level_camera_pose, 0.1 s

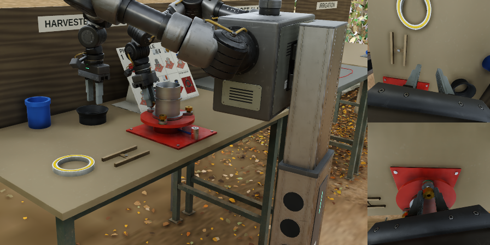R -111 467 1586, 28 95 -13, 41 0 91, 26. L -284 392 1355, -1 100 0, -74 -1 67, 38. Base. Camera 565, 1 33 95, 100 -3 0
R472617647528595487541500591026 L429598589499600500426499567038 B500500500

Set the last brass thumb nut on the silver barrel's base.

R472618647526595484553500585000 L429598589500600500426499567038
